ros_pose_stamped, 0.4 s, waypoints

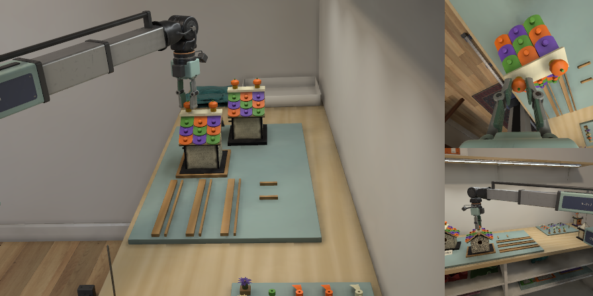R 719 -481 220, 0 0 -100, -45 -90 0, 26. Base. Camera -976 -720 730, 93 8 -36, 6 -100 -5
pose: {position: {x: 0.7188, y: -0.4806, z: 0.2200}, orientation: {x: -0.974, y: 0.229, z: 0.000, w: 0.000}}
gripper: {position: 0.0265}
base: {forward: 0.0000, left: 0.0000, turn_left: 0.000}

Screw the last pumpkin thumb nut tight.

pose: {position: {x: 0.7188, y: -0.4806, z: 0.2191}, orientation: {x: -0.724, y: 0.689, z: 0.000, w: 0.000}}
gripper: {position: 0.0236}
